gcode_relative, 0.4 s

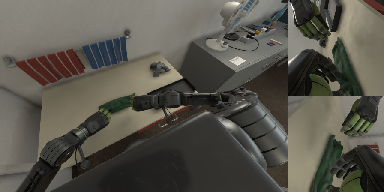R 335 -109 854, 65 5 -76, 5 99 11, 21, tips 15 29 125, 21 64 125, 4 65 125, -13 65 122, -27 67 110. L 336 88 854, 66 -4 -75, -5 99 -10, 21, tips 15 -29 124, 21 -65 126, 4 -65 126, -12 -65 122, -28 -67 109. Base. Head -26 57. Camera 83 -31 1348, 49 -23 -84, -44 -90 0

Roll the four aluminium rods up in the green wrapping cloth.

T1 G91 G1 X4.1 Y2.6 Z2.4 A-0.1 B1.4 C0.0 S31.3
T1 M100 (thumb) -0.3 -5.2 0.6
T1 M100 (index) 0.0 6.1 0.0
T1 M100 (middle) 0.0 5.1 0.0
T1 M100 (ring) 0.0 5.9 0.0
T1 M100 (little) 0.1 4.8 0.0
T2 G91 G1 X3.8 Y-2.1 Z2.3 A0.2 B1.6 C0.0 S31.0
T2 M100 (thumb) 0.0 5.0 0.0
T2 M100 (index) 0.0 -5.1 0.0
T2 M100 (middle) 0.0 -4.8 -0.1
T2 M100 (ring) 0.0 -4.8 -0.1
T2 M100 (little) -0.2 -5.2 0.1
